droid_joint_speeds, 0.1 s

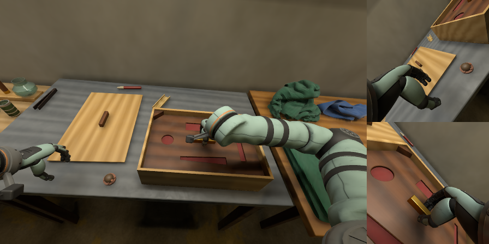R joints 53 66 -42 135 83 -123 129, 463 -227 95, -2 1 -100, 95 -32 -2, 19, tips 12 23 105, 17 55 106, 3 55 106. L joints 65 83 -58 129 78 -61 59, 478 211 103, -1 0 -100, -87 49 1, 42, tips 12 -12 105, 18 -67 105, 3 -67 105. Torso joints 170. Base. Head -19 35. Camera 192 -29 524, 63 -27 -73, -32 -95 7

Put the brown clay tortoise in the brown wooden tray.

[0.00, 0.00, 0.00, 0.00, 0.00, 0.00, 0.00, 0.74, 0.000, 0.000, 0.000, 0.000, 0.000, 0.000, 0.000, 0.000, 0.000, 0.02, -0.70, -0.20, -0.03, -0.28, -0.14, -0.24, 0.48, 0.000, 0.000, 0.000, 0.000, 0.000, 0.000, 0.000, 0.000, 0.000, 0.000, 0.000, 0.000, 0.00, 0.00, 0.00]
